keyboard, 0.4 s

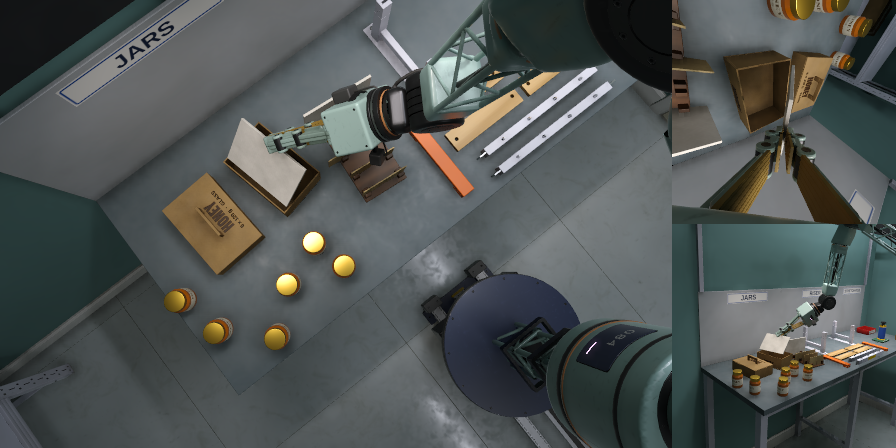R -112 924 258, -80 61 -2, -50 -67 -54, 5. Camera 1104, 0 99 10, 100 0 0

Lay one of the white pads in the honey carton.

> a4 f21 x5
